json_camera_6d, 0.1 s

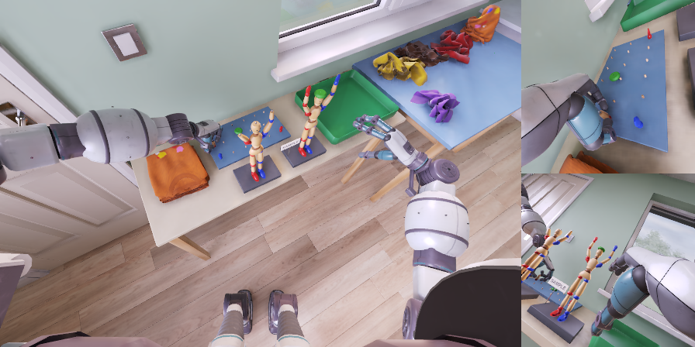R 357 -120 761, -66 -26 71, -38 -70 -60, 119, tips 21 -14 152, 30 130 154, 6 130 154. L -203 -126 939, 0 47 88, -40 81 -43, 10, tips 24 -37 133, 26 -80 136, 8 -55 93. Base. Camera 1507, 0 -47 -88
{"right": {"position": [0.357, -0.120, 0.761], "rotation": [-0.652, 0.664, -0.366, -0.376, -0.703, -0.604], "gripper": 0.119, "thumb": [0.021, -0.014, 0.152], "index": [0.030, 0.130, 0.154], "middle": [0.006, 0.130, 0.154]}, "left": {"position": [-0.203, -0.126, 0.939], "rotation": [0.916, 0.352, -0.190, -0.400, 0.809, -0.431], "gripper": 0.010, "thumb": [0.024, -0.037, 0.133], "index": [0.026, -0.080, 0.136], "middle": [0.008, -0.055, 0.093]}, "base": [0.000, 0.000, 0.000]}

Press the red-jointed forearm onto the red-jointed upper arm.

{"right": {"position": [0.357, -0.119, 0.761], "rotation": [-0.652, 0.663, -0.366, -0.376, -0.703, -0.604], "gripper": 0.119, "thumb": [0.021, -0.014, 0.152], "index": [0.030, 0.130, 0.154], "middle": [0.006, 0.130, 0.155]}, "left": {"position": [-0.204, -0.126, 0.939], "rotation": [0.917, 0.352, -0.189, -0.400, 0.809, -0.431], "gripper": 0.009, "thumb": [0.024, -0.036, 0.133], "index": [0.026, -0.080, 0.135], "middle": [0.008, -0.055, 0.093]}, "base": [0.000, 0.000, 0.000]}
